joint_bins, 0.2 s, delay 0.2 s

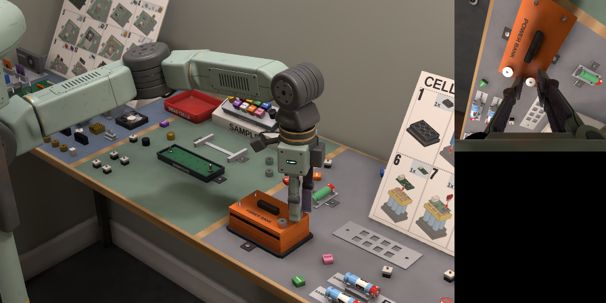R joints 25 96 82 83 85 99 154, 449 -532 74, 0 0 -100, 99 11 0, 27. Torso joints 563. Base. Camera -648 -953 856, 78 40 -49, 43 -90 -5

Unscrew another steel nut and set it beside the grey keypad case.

128 128 128 128 128 128 128 16 128 128 128 128
